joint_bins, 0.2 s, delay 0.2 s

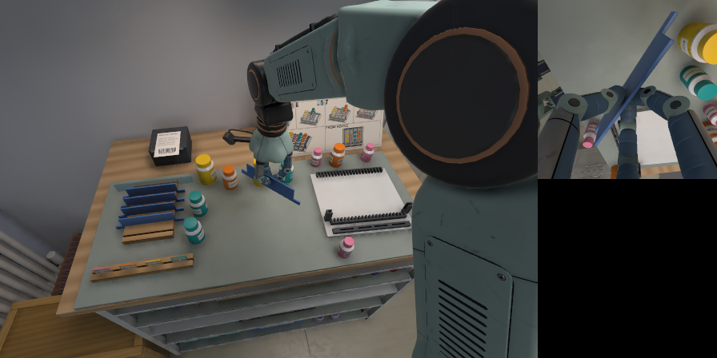R joints -15 18 97 -1 58 60, 463 132 1030, -1 2 -100, 71 -70 -3, 1, tips 0 -10 147, 6 5 146, -6 5 146. Torso joints 272. Base. Head -9 50. Camera 49 198 1518, 64 -10 -76, -15 -99 0

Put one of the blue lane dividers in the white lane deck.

150 126 132 133 125 130 0 128 128 128 128 128 128 128 128 128 128 128 128 128 128 128
